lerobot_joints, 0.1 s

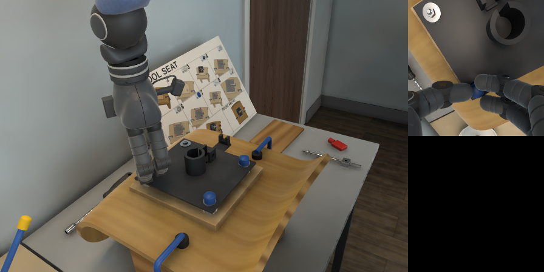R joints -10 124 2 113 -67 26 26, 575 -624 240, 0 0 -100, -11 99 0, 5, tips 0 -16 158, 15 7 158, -15 16 160. Torso joints 600. Base. Camera 601 -107 625, -21 -81 -54, -95 29 -7
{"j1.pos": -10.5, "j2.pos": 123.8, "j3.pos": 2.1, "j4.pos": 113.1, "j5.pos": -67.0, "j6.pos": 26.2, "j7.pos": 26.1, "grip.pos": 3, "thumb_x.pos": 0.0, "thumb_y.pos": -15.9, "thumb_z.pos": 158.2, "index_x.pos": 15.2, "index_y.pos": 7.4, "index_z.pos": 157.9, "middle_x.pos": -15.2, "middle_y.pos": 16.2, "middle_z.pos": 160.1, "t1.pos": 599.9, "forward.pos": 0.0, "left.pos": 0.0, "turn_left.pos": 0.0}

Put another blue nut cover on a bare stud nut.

{"j1.pos": -10.5, "j2.pos": 123.8, "j3.pos": 2.1, "j4.pos": 113.1, "j5.pos": -67.0, "j6.pos": 26.1, "j7.pos": 26.1, "grip.pos": 2, "thumb_x.pos": 0.0, "thumb_y.pos": -15.4, "thumb_z.pos": 157.7, "index_x.pos": 15.2, "index_y.pos": 7.5, "index_z.pos": 157.9, "middle_x.pos": -15.2, "middle_y.pos": 14.2, "middle_z.pos": 159.2, "t1.pos": 599.9, "forward.pos": 0.0, "left.pos": 0.0, "turn_left.pos": 0.0}
